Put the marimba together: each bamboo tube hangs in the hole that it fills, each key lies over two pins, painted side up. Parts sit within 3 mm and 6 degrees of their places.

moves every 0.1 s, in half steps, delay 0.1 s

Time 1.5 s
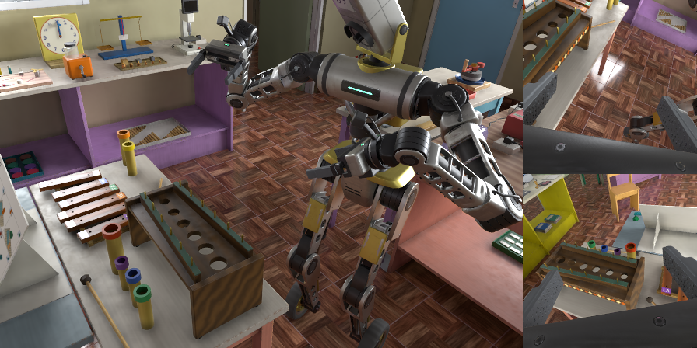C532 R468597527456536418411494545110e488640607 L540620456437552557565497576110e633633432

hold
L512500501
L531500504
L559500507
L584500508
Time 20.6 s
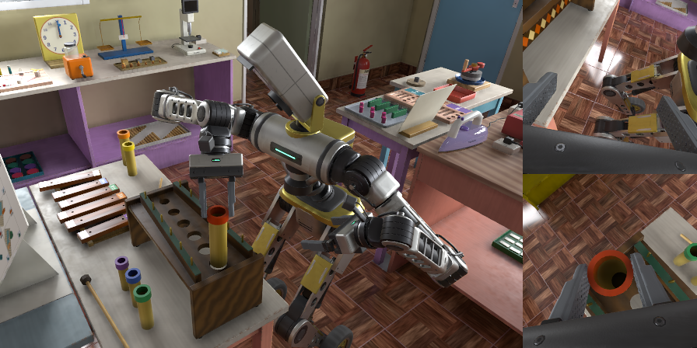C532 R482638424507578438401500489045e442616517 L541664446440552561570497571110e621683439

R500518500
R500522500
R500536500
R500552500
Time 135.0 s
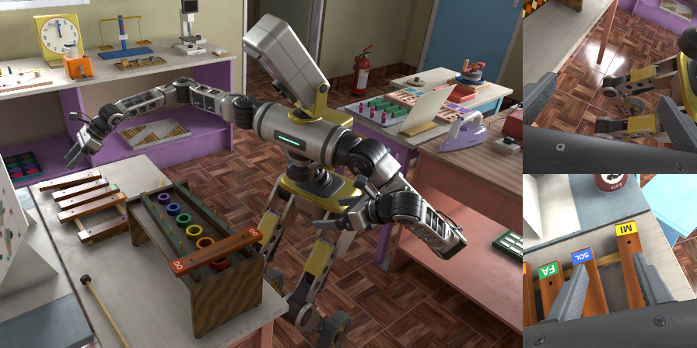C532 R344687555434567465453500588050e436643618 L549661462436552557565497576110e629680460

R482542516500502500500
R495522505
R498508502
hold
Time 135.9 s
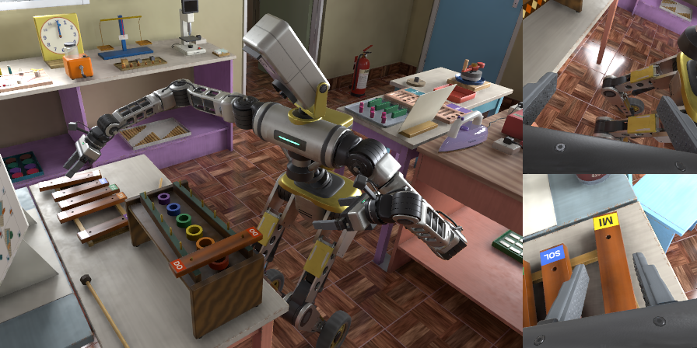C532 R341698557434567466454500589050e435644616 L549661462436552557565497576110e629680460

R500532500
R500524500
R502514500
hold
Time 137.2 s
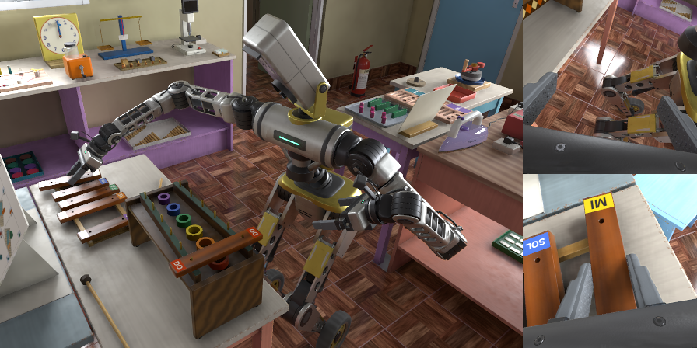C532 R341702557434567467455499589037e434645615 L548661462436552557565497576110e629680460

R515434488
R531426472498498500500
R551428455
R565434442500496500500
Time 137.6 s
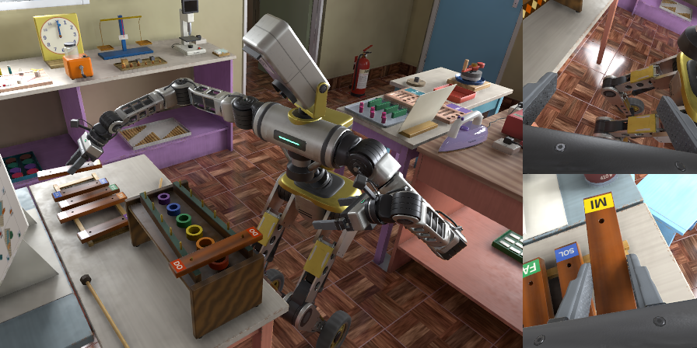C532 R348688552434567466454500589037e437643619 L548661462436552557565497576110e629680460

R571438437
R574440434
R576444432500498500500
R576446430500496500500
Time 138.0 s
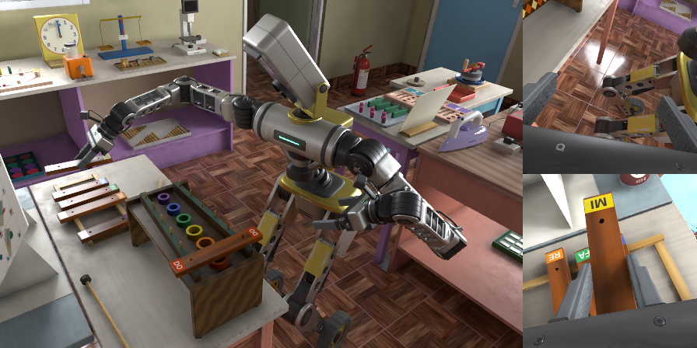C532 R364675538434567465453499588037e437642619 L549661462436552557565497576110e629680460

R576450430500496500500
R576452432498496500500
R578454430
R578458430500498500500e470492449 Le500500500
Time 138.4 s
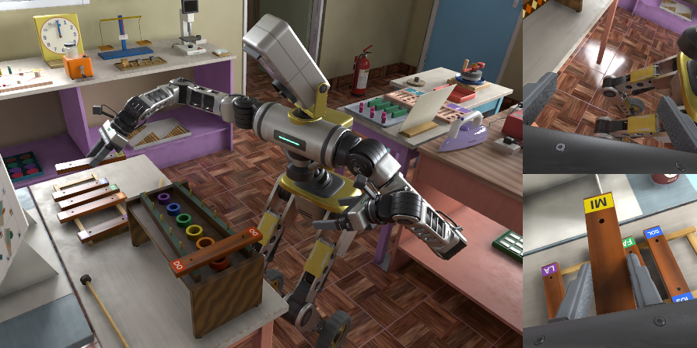C532 R380665523435567463450500587037e432642612 L549661462436552557565497576110e629680460

R580460428500496500500
R580462428
R582466427
R582468427500496500500
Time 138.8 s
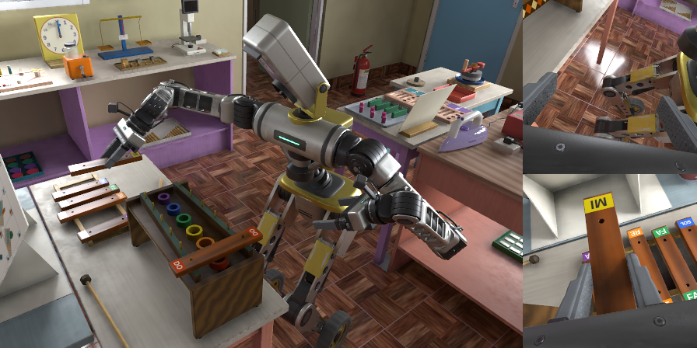C532 R397657508436567462449500586037e425640598 L548661462436552557565497576110e629680460

R583470425
R583474425e482474401
R583476425500498500500
R583480425500496500500
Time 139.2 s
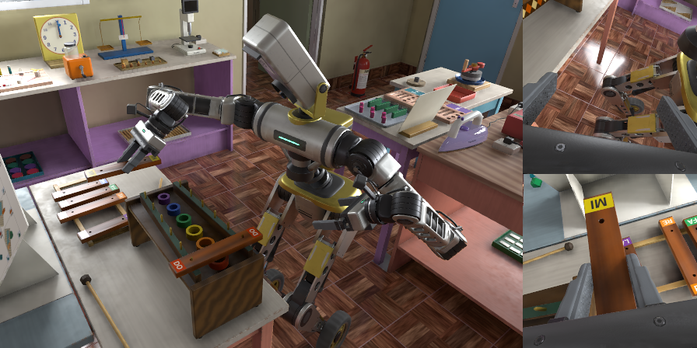C532 R415651492436567461447499585037e421635576 L549662462436552557565497576110e629680460

R585484425
R585486425500496500500e517464397
R587490425500496500500e529444406
R585494425500496500500e539436410
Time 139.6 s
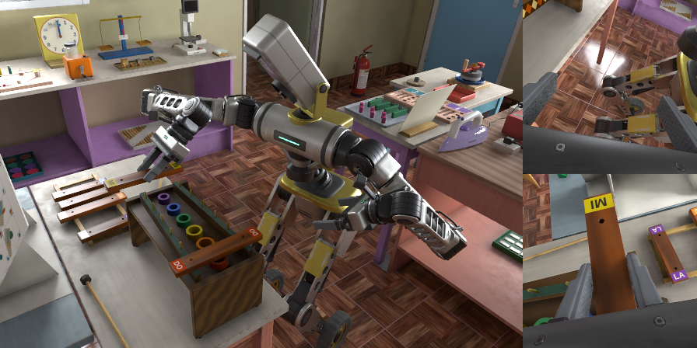C532 R434648476437567460445499584037e425627554 L548661462436552557565497576110e629680460

R585496425e548440413
R585498423500496498500e554456413
R587502423e562462416
R582508427498496500500e565468423
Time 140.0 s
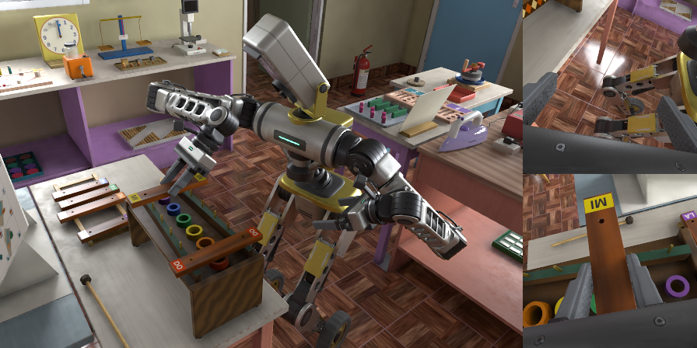C532 R452648460439567459444499583037e437616535 L548662462436552557565497576110e629680460

R576514432498496500500e562484430
R556524451
R531534474
R509530493
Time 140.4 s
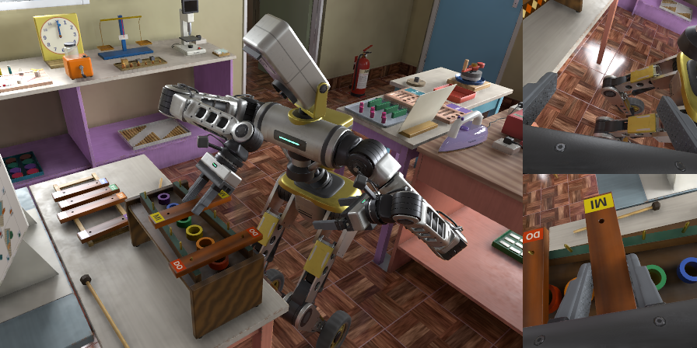C532 R464653449439567457443500582037e446615524 L549661462436552557565497576110e629680460

hold
hold
hold
hold
R498506498
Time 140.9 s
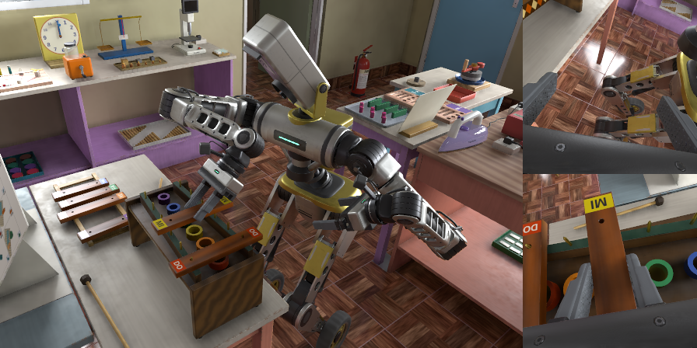C532 R464655449439567457442500582037e446616523 L549661462436552557565497576110e629680460

R496512499502500500500
R498516498
R500516500
R500518500
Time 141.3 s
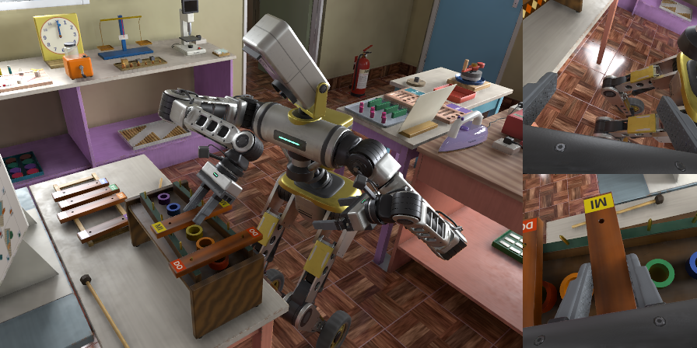C532 R464658449439567458442499582037e446618523 L549661462436552557565497576110e629680460

R500518500
R500518500
R500518500
hold
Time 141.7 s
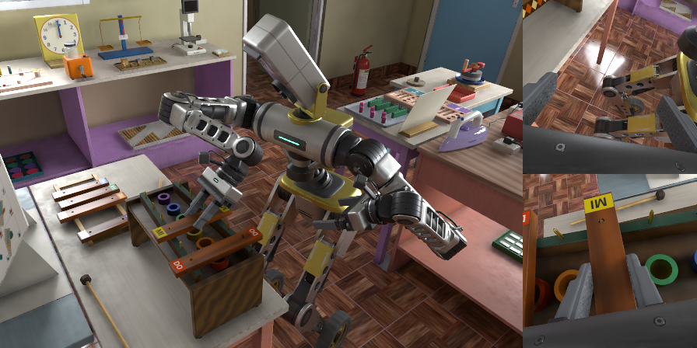C532 R464661449439567458442500582037e445620522 L549661462436552557565497576110e629680460

R500504500
hold
hold
R500502500500500500513
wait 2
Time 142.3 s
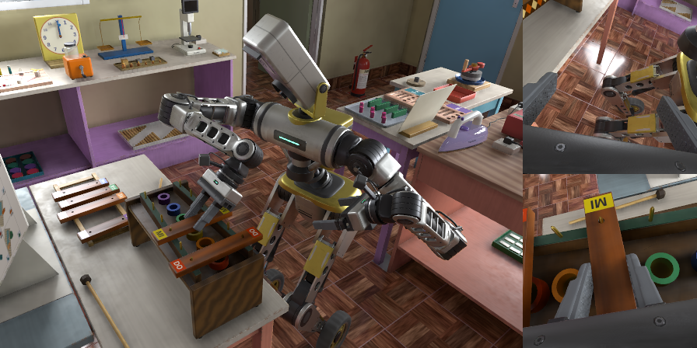C532 R464662449439567458442499582050e445620522 L549661462436552557565497576110e629680460

hold
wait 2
R500478500
R495460505
R471454524
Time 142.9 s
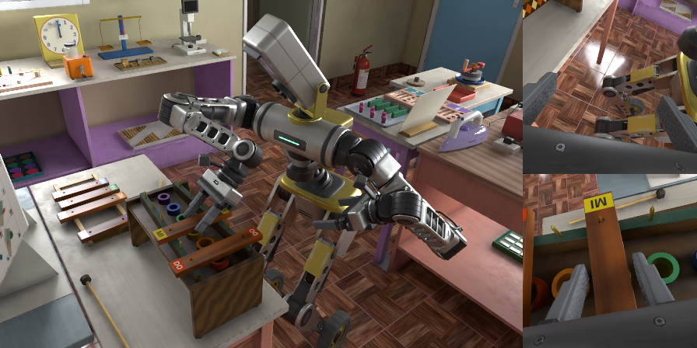C532 R464659449439567458442500582050e445618523 L549661462436552557565497576110e629680460

R443460547
R425470564
R420482568500498500500
R416492571
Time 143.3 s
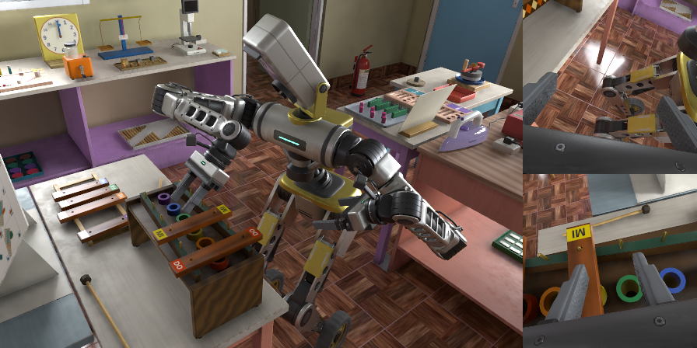C532 R451652459440567457442500582050e434617539 L549661462436552557565497576110e629680460

R414496573e452508603
R416496573
R416498571
R416502571500498500500
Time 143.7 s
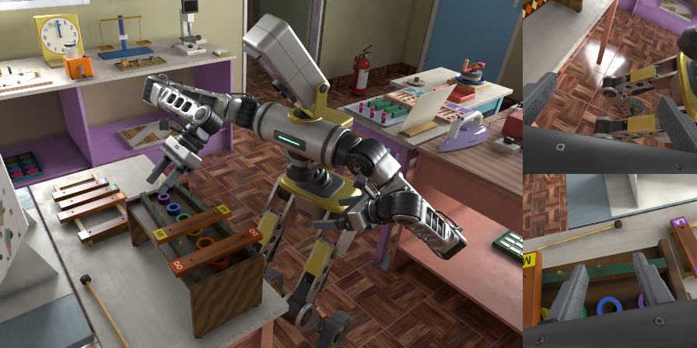C532 R433651475440567457441500581050e425620561 L549661462436552557565497576110e629680460

R416506573
R416512573
R416518571e500534601
R418524569e508532598
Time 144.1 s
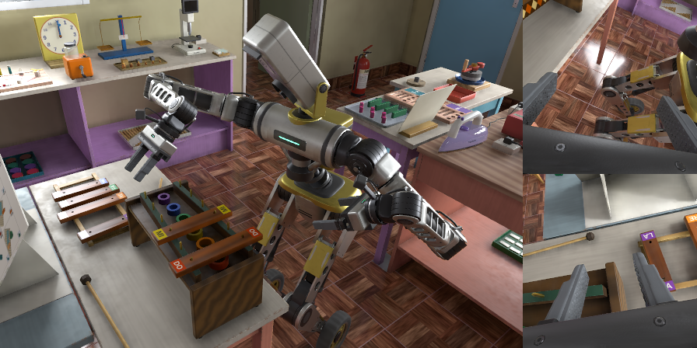C532 R415653490441567456441500580050e423628584 L549661462436552557565497576110e629680460

R418528569
R420534568500498500500
R422540568
R424546566
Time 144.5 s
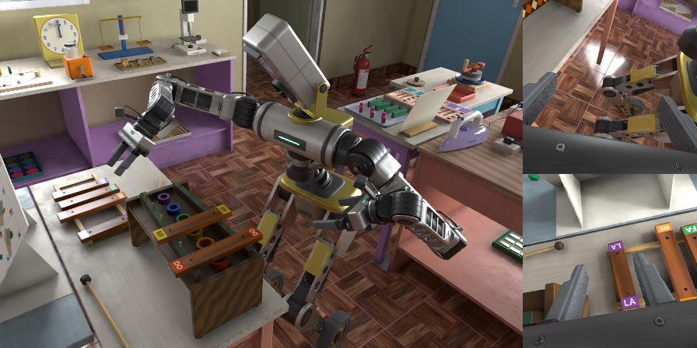C532 R398659505441567455440500580050e427635602 L549661462436552557565497576110e629680460

R425552564
R427558561
R431562559
R432566557500498502500
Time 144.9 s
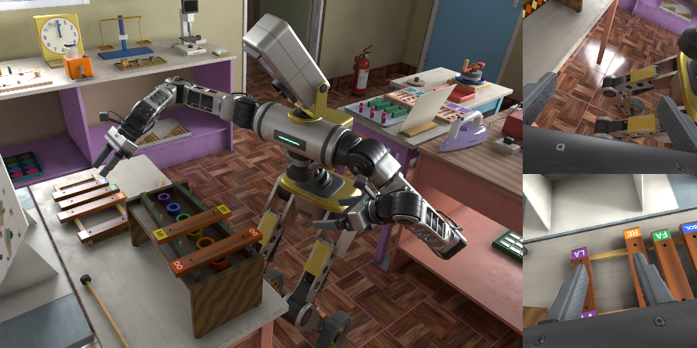C532 R382671518441567455440500580050e433641613 L549661462436552557565497576110e629680460

R436568556
R442572552
R451572542
R467560528
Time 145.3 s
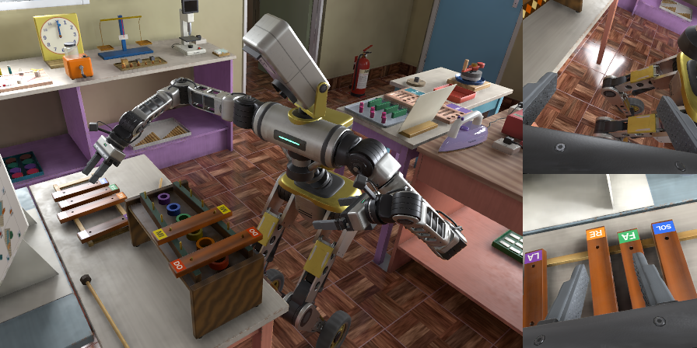C532 R369686529441567455439500579050e436643618 L549661462436552557565497576110e629680460

R484544514
R495524505
hold
hold
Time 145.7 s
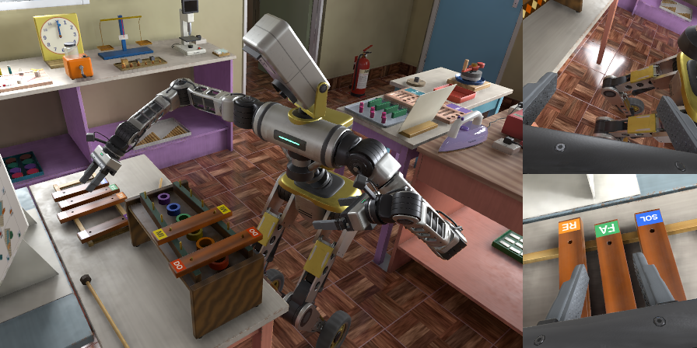C532 R366694532441567455439500579050e435643617 L549661462436552557565497576110e629680460

hold
R500518500500498498500
R502534502
R502540504
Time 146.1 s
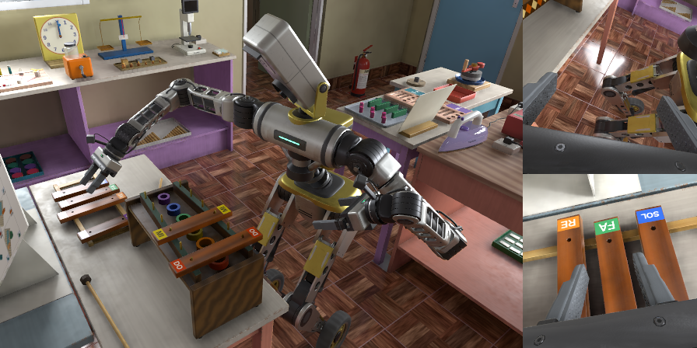C532 R366697532442567454438500579050e435644617 L549661462436552557565497576110e629680460

R500534502
R500532500
R500526500
R500514500
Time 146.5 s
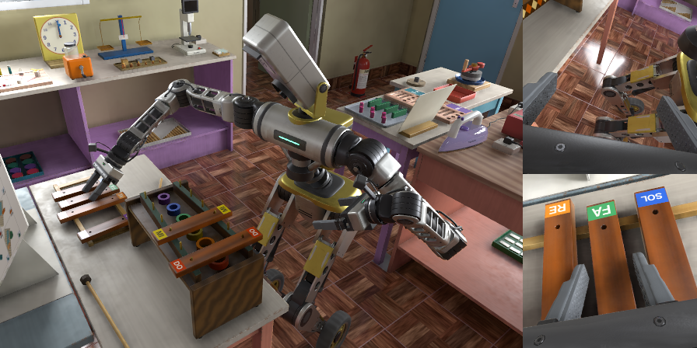C532 R366704533442567454438500579050e434644616 L549661462436552557565497576110e629680460

hold
hold
R500500500498500500460
R500500500498500500460
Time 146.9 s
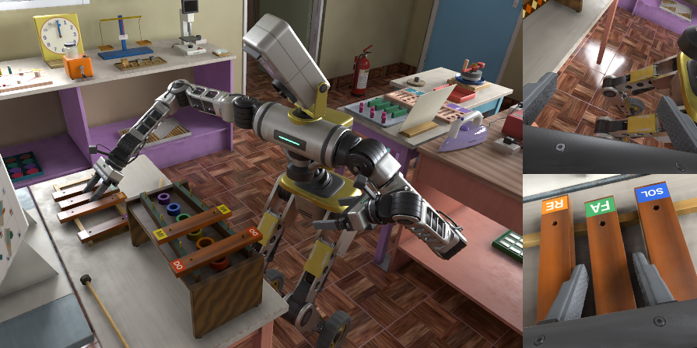C532 R366704533442567454438500579037e434644616 L549661462436552557565497576110e629680460

R502500500500500500463
hold
R500498500
R500484500
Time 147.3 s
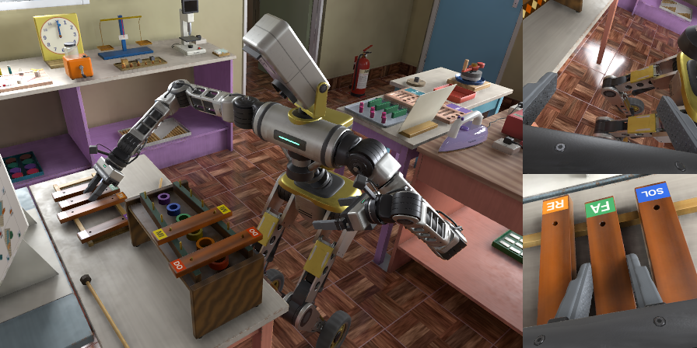C532 R366704533442567454438500579037e434644616 L549661462436552557565497576110e629680460

R500466500
R505444495
R515430488
R533422474500502500500
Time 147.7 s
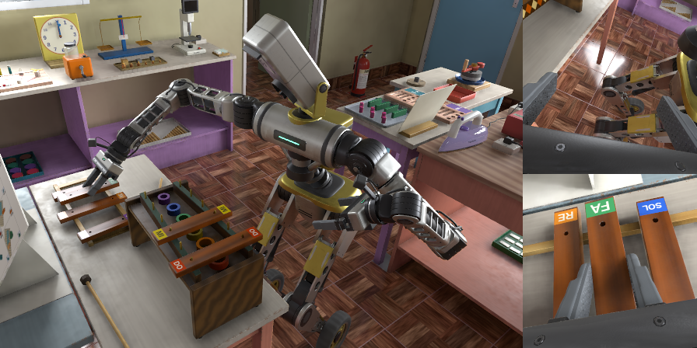C532 R367694532442567454438500579037e436643618 L548661462436552557565497576110e629680460

R549420460
R560424450
R564428446
R566432445
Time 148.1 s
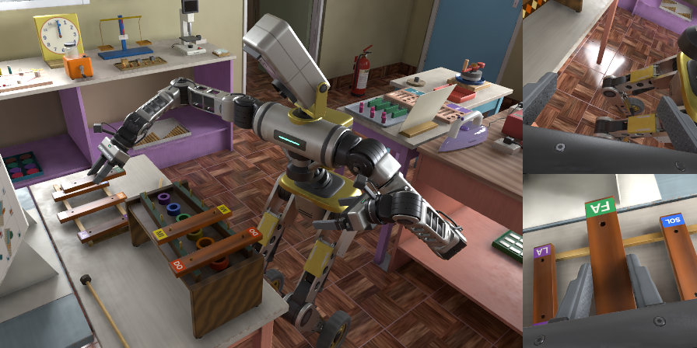C532 R379678522441567455439500579037e434642616 L549661462436552557565497576110e629680460

R568436443500502500500e477480463 Le500502500
R570440443
R569440441
R573448441500500500500
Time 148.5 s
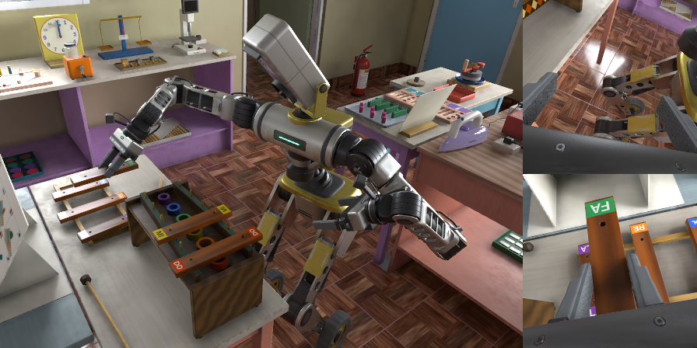C532 R394665510441567455440500580037e429637606 L549661462436552557565497576110e629680460

R575450438
R577454438500502500500
R577460436e481456416
R579464436e489452411
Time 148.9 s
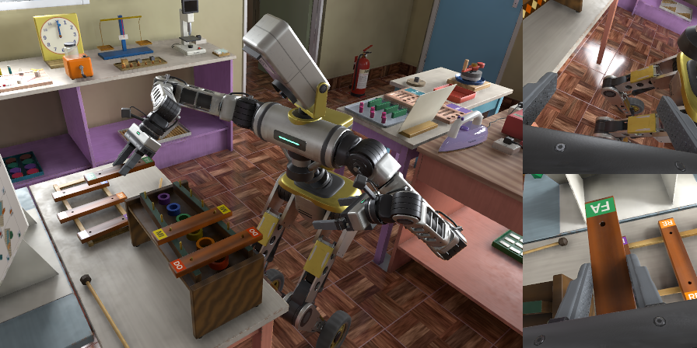C532 R410655497440567456441500581037e424630589 L548661462436552557565497576110e629680460

R581468436e496454406
R582474433e504458399
R582480431500502500500e511462394
R582484431e519464395
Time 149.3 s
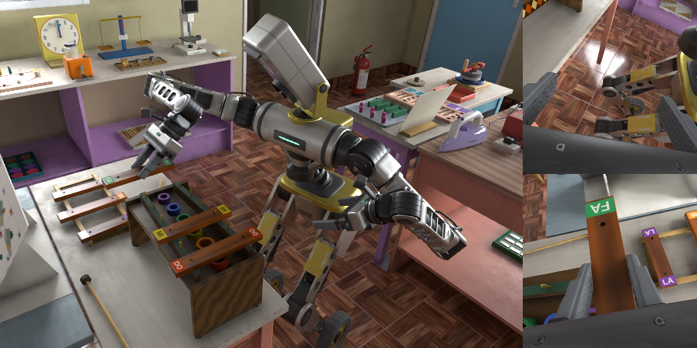C532 R428649483440567457441500581037e424620568 L548661462436552557565497576110e629680460

R584490431e527468396
R584494433498500500500
R582500433
R577510436
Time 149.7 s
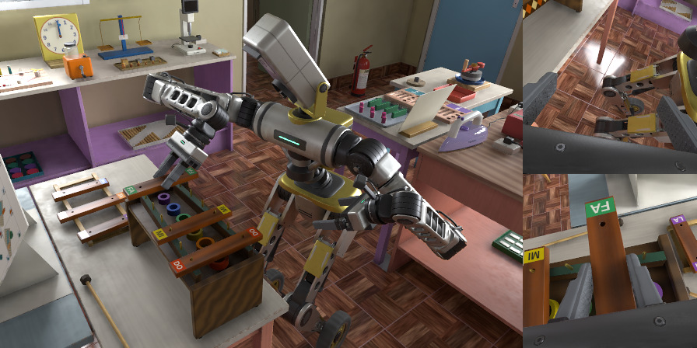C532 R446648468439567457442500582037e431615546 L549661462436552557565497576110e629680460

R568518443500500500500
R542528467
R517530488
R502522498
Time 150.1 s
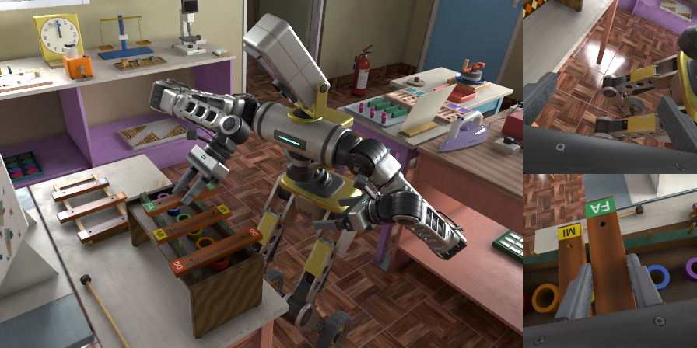C532 R455653460439567457442500582037e437616534 L549662462436552557565497576110e629680460

hold
hold
hold
R498506502
R498512502502500500500
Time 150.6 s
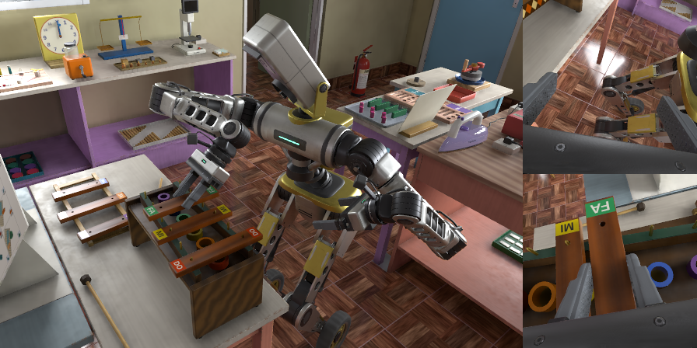C532 R455654460440567457442500582037e437617534 L549661462436552557565497576110e629680460

R498516502
R500516502
R500518500
R500518500
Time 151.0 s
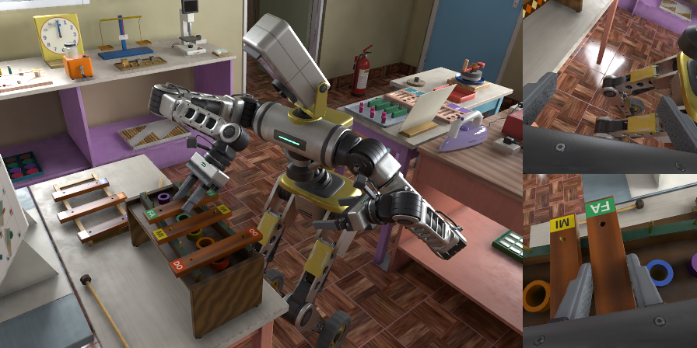C532 R455658461440567457442499581037e436619534 L549661462436552557565497576110e629680460

R500518500
R500518500
R500512500
hold
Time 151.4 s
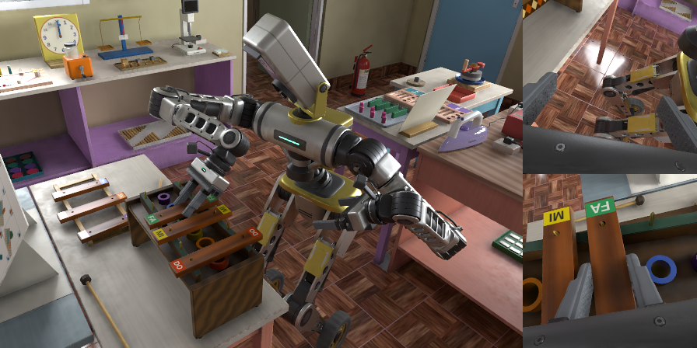C532 R455662460440567457442500581037e436620533 L549661462436552557565497576110e629680460

hold
R500502500500500500513
Re502494502
hold
